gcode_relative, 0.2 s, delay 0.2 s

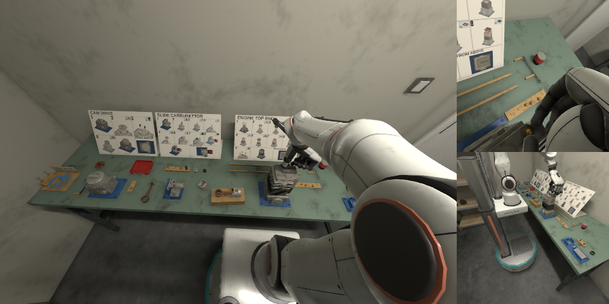R 448 -106 1042, -11 18 -98, 45 -87 -21, 4, tips 24 48 155, 25 85 156, 9 61 105, -14 57 94, -31 55 85. Base. Head 3 49. Camera 18 160 1634, 65 3 -76, 5 -100 0

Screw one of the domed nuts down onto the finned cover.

G91 G1 X0.7 Y-1.2 Z-0.3 A0.0 B-0.2 C12.9 S3.9
